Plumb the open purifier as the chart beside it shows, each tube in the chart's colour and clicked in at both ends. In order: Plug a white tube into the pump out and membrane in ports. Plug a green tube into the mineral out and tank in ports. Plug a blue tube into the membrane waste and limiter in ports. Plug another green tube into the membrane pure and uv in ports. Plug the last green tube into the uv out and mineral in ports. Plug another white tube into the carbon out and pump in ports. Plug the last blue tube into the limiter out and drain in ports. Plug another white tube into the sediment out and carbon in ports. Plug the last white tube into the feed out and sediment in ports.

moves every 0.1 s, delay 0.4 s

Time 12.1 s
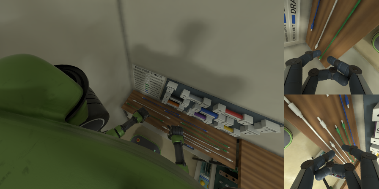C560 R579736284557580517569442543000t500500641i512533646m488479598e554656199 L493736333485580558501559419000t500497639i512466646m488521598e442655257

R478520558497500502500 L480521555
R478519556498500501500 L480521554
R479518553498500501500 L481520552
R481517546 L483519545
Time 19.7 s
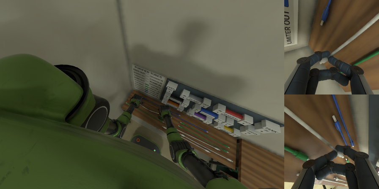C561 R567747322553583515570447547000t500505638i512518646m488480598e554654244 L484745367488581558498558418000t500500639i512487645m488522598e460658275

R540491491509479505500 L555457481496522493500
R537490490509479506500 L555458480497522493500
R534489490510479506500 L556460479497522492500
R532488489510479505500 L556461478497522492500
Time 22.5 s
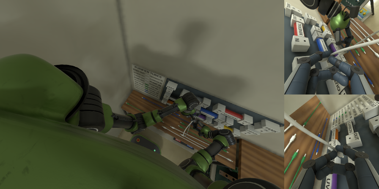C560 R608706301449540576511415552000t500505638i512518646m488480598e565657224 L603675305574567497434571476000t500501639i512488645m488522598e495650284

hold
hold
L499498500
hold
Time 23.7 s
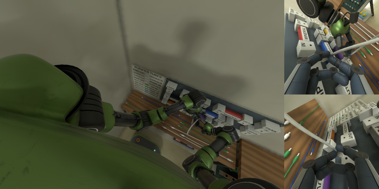C561 R611704305446537575510414550000t500505638i512518646m488480598e569656227 L608673307574567494434572479000t500501639i512488645m488522598e500647286

hold
R494497495500501500500 L495498495
R491496491500502500500 L492497491
R491496490 L492497491500499500500
R493497493
hold
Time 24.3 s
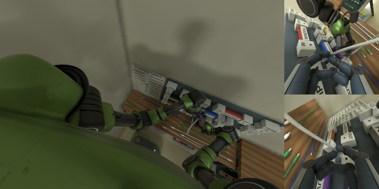C561 R610704305446537575510414550000t500505638i512518646m488480598e569656227 L608673307574567494434572479000t500501639i512488645m488522598e499647286

hold
hold
hold
hold
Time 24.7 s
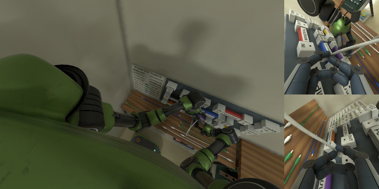C560 R609703303447537576511414550000t500505638i512518646m488480598e566657225 L606672305574567495434572478000t500501639i512488645m488522598e498648286

L498499498
hold
hold
hold
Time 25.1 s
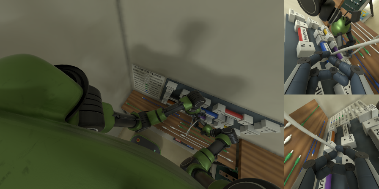C561 R609703303447537576511414550000t500505638i512518646m488480598e566657225 L606672305574567495434572478000t500501639i512488645m488522598e498648285

hold
R500500502 L500499502498497501500
R501500504 L501498504496494502500
R502500506 L503498507494491503500
R502500506 L504498508494490503500
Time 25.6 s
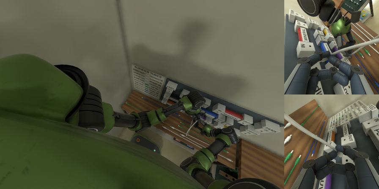C561 R609703303447537576511414550000t500505638i512518646m488480598e566657225 L606672305574567495434572478000t500501639i512488645m488522598e498648285

R502500506 L504499509494489503500
R502500506 L504499508494490503500
L502498506495492503500
hold
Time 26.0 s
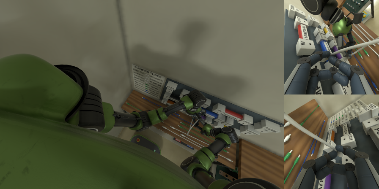C561 R609703304447537576511414550000t500505638i512518646m488480598e567657226 L607672306573569497434569470000t500501639i512488645m488522598e500647286

L499499501
hold
hold
R501499505 L499499502
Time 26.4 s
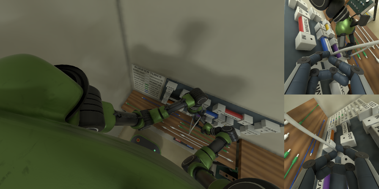C561 R610703306447537576511414550000t500505638i512518646m488480598e568657227 L608672309570571500435564459000t500501639i512488645m488522598e502645288

R503499510 L500499504
R505499514 L502499507
R505499515 L503500509
R505499513500501500500 L504500510
R505498511 L503500510
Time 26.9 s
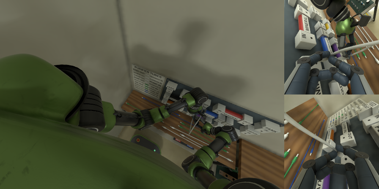C561 R611703307447537576511414550000t500505638i512518646m488480598e569656228 L609672309570571500435564459000t500501639i512488645m488522598e503645288

R503499507 L502499508
hold
hold
hold
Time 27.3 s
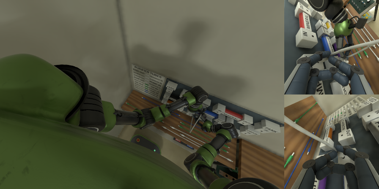C561 R613703311447537576511414550000t500505638i512518646m488480598e572656230 L610672312570571500435564459000t500501639i512488645m488522598e504644289

hold
R501499504 L501499504
R503498507 L502498506
R505498510 L504498510
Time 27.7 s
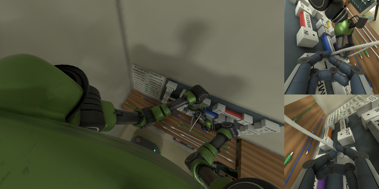C560 R613703312447537576511414550000t500505638i512518646m488480598e573655231 L611672314570571500435564459000t500501639i512489645m488522598e505643291

R507498513t500500499 L506499513
R508498516t500501498 L507500515
R508499516t500502497 L508499517
R509500518t500508495 L508500519501499499500
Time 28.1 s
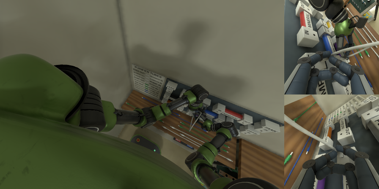C560 R614703313447537576511414550000t500505639i512517646m488480598e575655232 L611671315570571500435564459000t500502640i512490645m488522598e506643292

R510501520t500514492 L509500520
R510501520t500520491 L508501520
Rt500525489
R510501519
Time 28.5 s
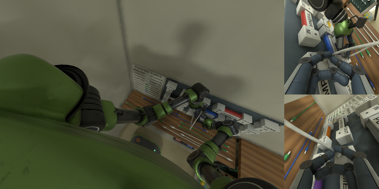C560 R616702317446537576511414549000t500498639i512511644m488478598e578654236 L614671319570571499434564460000t500504641i512493643m488522598e509641296

Rt500506497
Rt500508494
Rt500511491
Rt500517489
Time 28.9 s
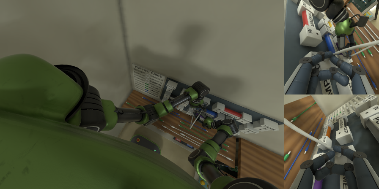C560 R617703319446537576511414550000t500502641i512514645m488479598e580654239 L615671321570571499434564461000t500506641i512494643m488522598e511640298

R503502508t500522487 L500503508
R497502496t500527485 L493503496
R494502491 L491502491
L491502491
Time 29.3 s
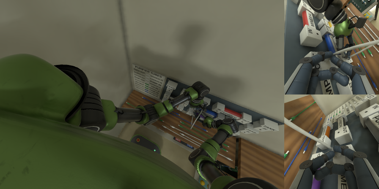C560 R617702320446536576511414549000t500499639i512512644m488478598e581653239 L615671321571571498434564461000t500506641i512495643m488522598e511640298

R495499497 L493501495
R498498501 L496500499
R499498503 L497499501
hold
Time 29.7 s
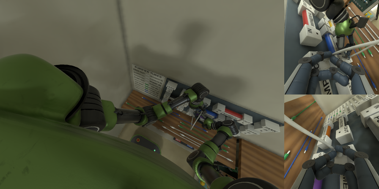C561 R614703314447537576511414550000t500505639i512517645m488480599e574655232 L612671316571571500435565460000t500503641i512492644m488522598e505642291

hold
hold
hold
Rt500503498i500498498
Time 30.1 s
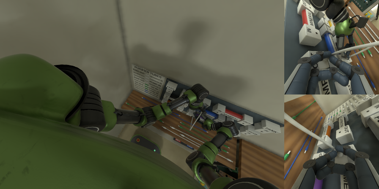C561 R615703314447537577511414550000t500505640i512517645m488480599e575655232 L612671316571571500435565460000t500503640i512491644m488522598e506642292

Rt500488503i500520499
Rt500483504i500518499
Rt500481504i500519498
Rt500494501i500513499
Rt500506499i500503502
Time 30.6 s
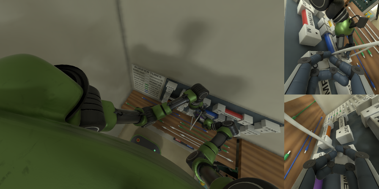C561 R615703315447537577511414550000t500503640i512520645m488480599e575655232 L612671316571571500435565460000t500503640i512491644m488522598e506642292

Rt500511498i500498503
Rt500509498
Rt500505499
Rt500503499
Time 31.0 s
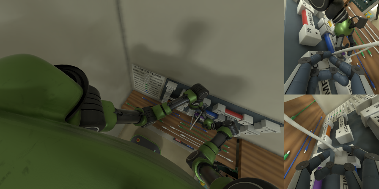C561 R615703315448537577511414550003t500488643i512538644m488478598e575655232 L612671316571571500435565460000t500503640i512491644m488522598e506642291

hold
Ri500499500
hold
Rt500502499
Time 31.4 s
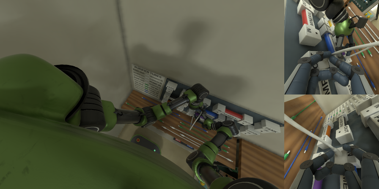C561 R615703315448537577511414550000t500500641i512535646m488479598e575655232 L612671316571571500435565460000t500503640i512491644m488522598e506642291

Rt500503499
hold
Rt500504499
R498498499t500503500
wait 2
Rt500502499
Rt500501498
Rt500501497
Rt500501497
Lt500503502i500482500
Rt500500499 Lt500504502i500485498
Rt500499501 Lt500506503i500486497
Rt500499503 L499500500i500483498
Rt500498505 Lt500497499i500484502
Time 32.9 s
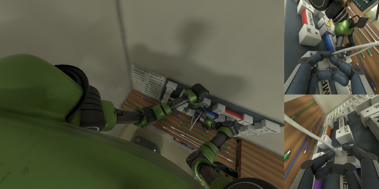C561 R615703314448537577511414550000t500500639i512535646m488479598e575655232 L612671316571571500435565460000t500503640i512491644m488522598e506642291

Rt500499505 Lt500492497i500489504
Lt500491496i500496504
Rt500502499 Lt500490496
Rt500503497 Lt500488495
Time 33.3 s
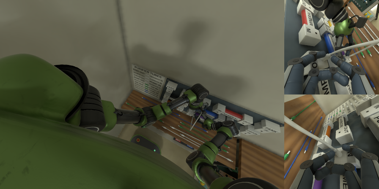C561 R615703314448537577511414550000t500499642i512535646m488479598e575655232 L612672316571571500435565460000t500507643i512470642m488522598e506642291

Rt500504494 Lt500487494i500501501
Rt500505491 L499498499t500487493
Rt500506490
Lt500490493
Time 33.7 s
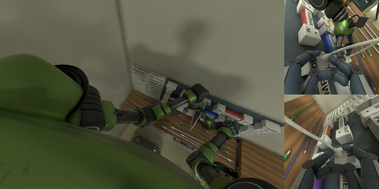C561 R615703314448537577511414550000t500498644i512535646m488479599e575655232 L612672316570571500435565460000t500498640i512465646m488521598e506642291

Rt500502499 Lt500492494
Rt500499506 Lt500494494
R499499498t500499509 L499495499t500496494
R501499494t500496509 L494493499t500497495
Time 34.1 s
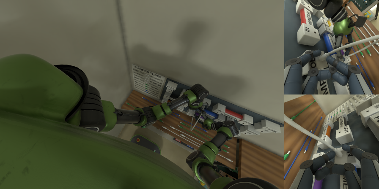C561 R615703314448537577511414550000t500502636i512535646m488478598e575655232 L611672316570571500435564460000t500495639i512466646m488520598e506642291

R503500488499501499500t500494508 L486492499500499499500t500497496
R502507481498504498500 L476498501500496498500t500497499
R499517476497507497500t500501498 L467509504501493498500t500501503
R491531473495511496500t500505494 L459521508502490498500
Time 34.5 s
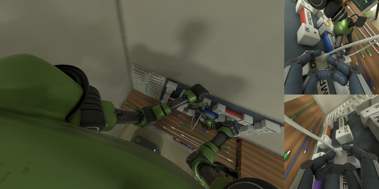C561 R615703314447537577511414550000t500499643i512535646m488479598e575655232 L611672316570571500435564460000t500496637i512466646m488521598e505643291

R482542473494514495500 L452531512502488498500
R472550475493517494500t500503496 L447537514502486499500t500500501
R463554477492519494500 L442540516502485501500
R453553480491519494500 L440539517501484502500t500499500
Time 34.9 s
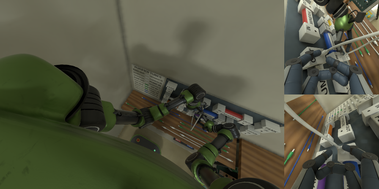C561 R616706309452540578512415551000t500495646i512535646m488480599e571656228 L605672317571570504438566457000t500496637i512466646m488521598e498647289

R445550483490519493500i500467503 L438538517501484504500
R439544486488517492500i500467508 L436536518501484504500
R440534490489517491500i500467504 L435535517501485505500
R449521493490517492500i500486500 L435533516501485505500
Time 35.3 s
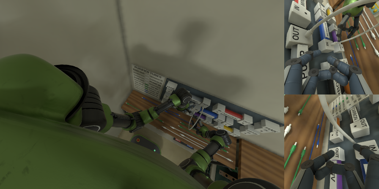C560 R610719303470546583518417552010t500499641i512575642m488479598e557658220 L589684322570569515445567450000t500498639i512466646m488521598e482654284

R454517494491518495500 L436534515501485506500
R461514497492517496500 L438534515501484506500
R465512500492516497500 L438533515500484506500
R469510502492516498500 L437533515500484506500
